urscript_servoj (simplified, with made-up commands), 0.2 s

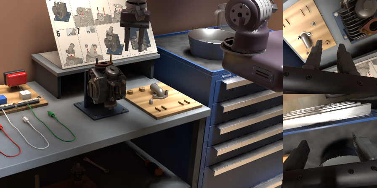R joints -8 0 35 122 0 23 8, 314 -155 222, 0 0 -100, 0 100 0, 94. L joints 18 12 43 86 -1 39 -55, 425 309 218, 0 1 -100, 61 79 1, 34. Torso joints 839. Base. Camera -792 1210 703, 72 -56 -40, -59 -80 6
right: servoj([-0.1324, -0.0046, 0.6081, 2.1377, -0.0028, 0.4020, 0.1350])
right: rq_move(0)
left: servoj([0.3145, 0.2168, 0.7436, 1.4944, -0.0138, 0.6843, -0.9630])
left: rq_move(164)
set_torso([0.839])
set_base([0.000, 0.000, 0.0000])

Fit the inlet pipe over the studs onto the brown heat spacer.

right: servoj([-0.1315, -0.0036, 0.6081, 2.1366, -0.0005, 0.4019, 0.1320])
left: servoj([0.2015, 0.2037, 0.7842, 1.5414, -0.0043, 0.6227, -0.4124])
left: rq_move(175)
set_base([0.000, 0.000, -0.0003])
